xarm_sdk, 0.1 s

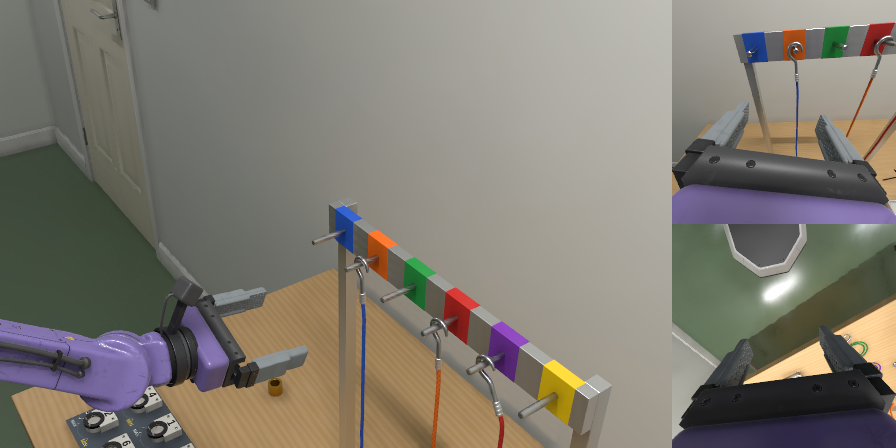R 355 51 242, 0 0 -100, 0 100 0, 94. L 644 493 518, 88 43 -19, 38 -89 -24, 94. Base. Camera 586 -276 1149, 15 84 -53, 98 -18 -1
right.set_servo_cartesian([355.4, 51.2, 241.9, -180.0, 0.0, 180.0])
right.set_gripper_position(850)
left.set_servo_cartesian([643.7, 493.4, 517.7, -128.2, -72.3, -27.4])
left.set_gripper_position(850)
base.move(0.0, 0.0, 0.0)

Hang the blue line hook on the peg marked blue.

right.set_servo_cartesian([355.3, 51.2, 241.9, -180.0, 0.0, 180.0])
left.set_servo_cartesian([644.8, 477.2, 530.0, -150.1, -85.5, -4.8])
